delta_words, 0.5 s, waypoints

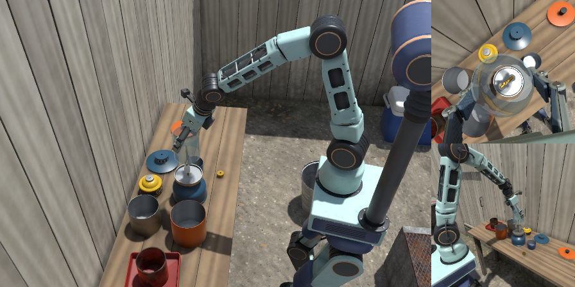R -109 944 1059, -34 91 22, 53 0 85, 94. Base. Camera 1236, 0 67 74, 100 1 0

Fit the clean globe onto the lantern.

R right 1 down 88 tipaway 0 close 5 B500500500
